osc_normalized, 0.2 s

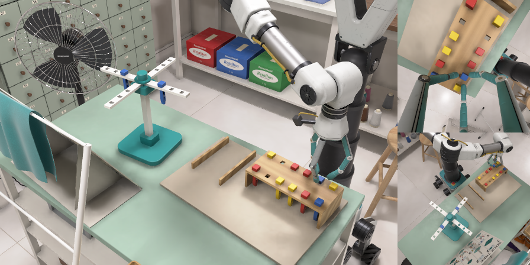R 432 180 103, 0 0 -100, -100 -9 0, 30, tips 0 -22 200, 18 11 200, -18 10 200. Base. Camera 1234 598 907, -52 -60 -61, -74 67 -2

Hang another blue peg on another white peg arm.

[0.000, 0.000, -0.031, 0.000, 0.000, 0.000, 0.77, 0.000, 0.034, -0.001, -0.026, -0.017, 0.000, 0.026, -0.015, 0.000, 0.000, 0.000, 0.000]
